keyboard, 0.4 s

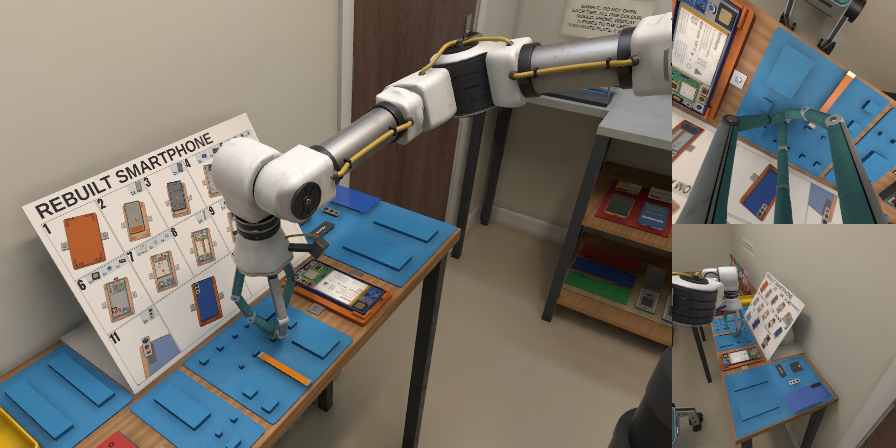R -92 593 608, 5 100 7, -57 9 -82, 1, tips 0 -4 198, 8 2 200, -9 3 199. Base. Camera 612, 1 54 84, 100 -1 0

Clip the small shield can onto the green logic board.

> d3 r18 w7 x1 thumb 0 -3 2 index 6 3 3 middle -5 3 2
